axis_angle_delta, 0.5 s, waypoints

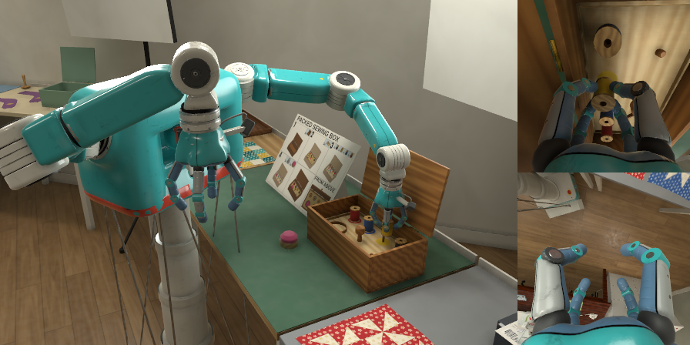R 470 -332 474, 0 0 -100, 52 -85 0, 65, tips 0 -40 123, 39 0 123, 0 39 123, -40 0 123. L 503 357 116, -2 6 -100, 27 -96 -7, 26, tips 0 20 123, 20 0 123, 0 -19 123, -19 0 123. Base. Camera 956 -825 825, -56 72 -40, 80 60 -3

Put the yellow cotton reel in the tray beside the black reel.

right position: -0.1 0.1 0.0; gripper: 6.5; index: 0.0 0.0 0.0; middle: 0.0 0.0 0.0; ring: 0.1 0.0 0.0
left position: -0.2 0.2 -0.1; rotation: -0.54 -0.84 -0.02 2.6; gripper: 1.1; thumb: 0.0 -1.4 -0.6; index: -1.7 0.0 -0.8; middle: 0.3 2.2 -1.2; ring: 2.0 0.0 -1.0
base: 0.0 0.0 0.0
